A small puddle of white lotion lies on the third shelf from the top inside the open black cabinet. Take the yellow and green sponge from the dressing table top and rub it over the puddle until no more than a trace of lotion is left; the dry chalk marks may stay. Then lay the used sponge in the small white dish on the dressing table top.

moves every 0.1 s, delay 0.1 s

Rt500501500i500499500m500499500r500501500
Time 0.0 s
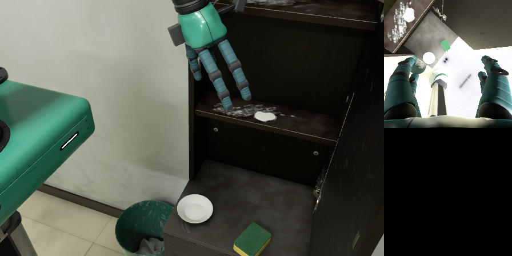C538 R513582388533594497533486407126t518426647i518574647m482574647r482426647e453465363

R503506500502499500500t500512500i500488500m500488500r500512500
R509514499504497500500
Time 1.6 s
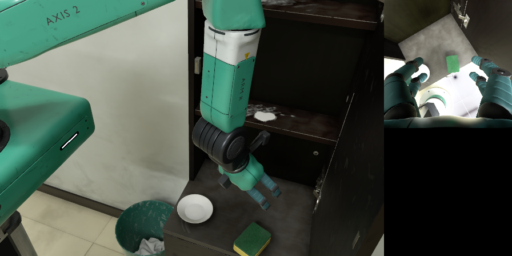C538 R535651384536586536566505425095t518444646i518555646m482555646r482445646e507519361

R503556495499496498500
R502556496499496498500
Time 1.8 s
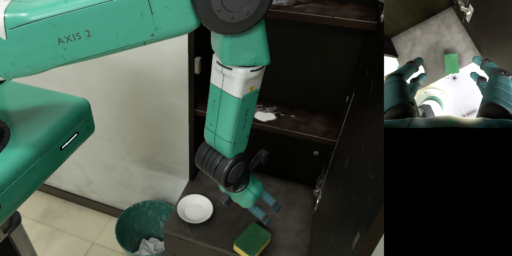C538 R536663383535586537568504427096t518444647i518556646m482556646r482444646e511531360

R503551497499496498500
R503543499499496499500
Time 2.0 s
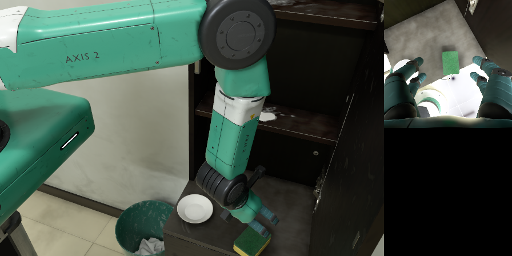C538 R536672383535586538570502429096t518444647i518556646m482556646r482444646e513542359

R502532501499497499500
R502523502499498499500
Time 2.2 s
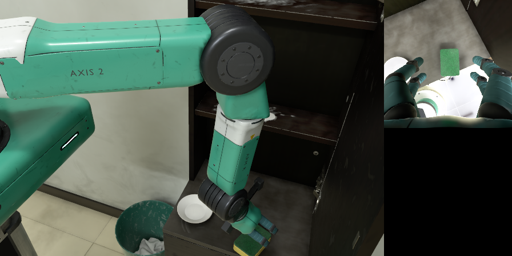C538 R537683383535586538573501431096t518444647i518556646m482556646r482444646e514552358

R502513502
R501505501
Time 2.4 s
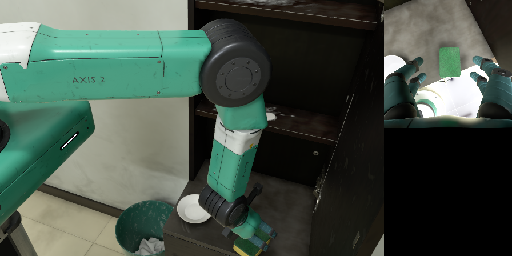C538 R537687383535586538573500432096t518444647i518556646m482556646r482444646e513557358

R500501500500500499500
hold
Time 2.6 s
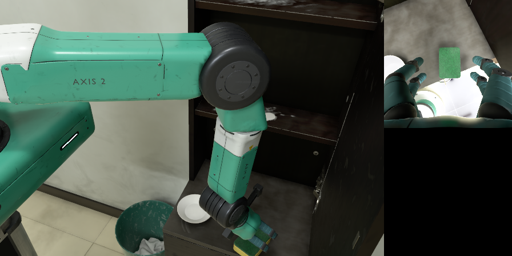C538 R538687383535586538573500432096t518444647i518556646m482556646r482444646e513558359

hold
R502509501t500507500i500494500m500494500r500506500
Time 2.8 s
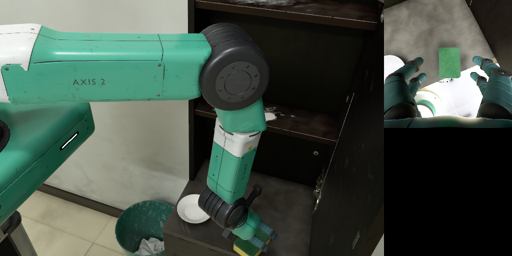C538 R538687383536585538573500432096t518444647i518556646m482556646r482444646e513558359

R504518501
R505525502i500494501m500494501r500506501
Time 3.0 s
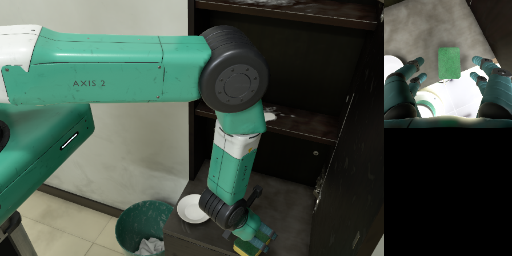C538 R538690383535585538573500432090t518448647i518553646m482553646r482447646e513559359

R506527503t500501500i500496501m500496501r500504501
R505525504i500497500m500497500r500503500
